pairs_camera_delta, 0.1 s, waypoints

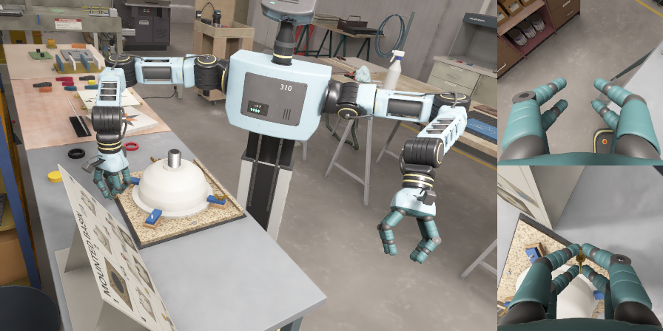R -384 74 997, -10 88 46, -91 -27 32, 0, tips 18 -6 131, 19 9 131, -19 8 131, -19 -7 131. L 327 182 736, -25 96 -13, -96 -23 15, 38, tips 18 27 131, 19 -27 131, -19 -27 131, -19 27 130. Base. Camera 712, 13 -86 -50

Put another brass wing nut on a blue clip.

R: position x=+57 y=-1 z=-1 rotation rx=+2.7 ry=-9.6 rz=-4.8 grip=+1 thumb thumb_x=+0 thumb_y=+9 thumb_z=-4 index index_x=+0 index_y=-14 index_z=-6 middle middle_x=+0 middle_y=-12 middle_z=-6 ring ring_x=+0 ring_y=+12 ring_z=-6 | L: position x=+0 y=+0 z=+0 rotation rx=-0.2 ry=-0.2 rz=+0.2 grip=-1 thumb thumb_x=+0 thumb_y=+0 thumb_z=+0 index index_x=+0 index_y=+0 index_z=+0 middle middle_x=+0 middle_y=+0 middle_z=+0 ring ring_x=+0 ring_y=+0 ring_z=+0 | base forward=+0 left=+0 turn_left=+0.1
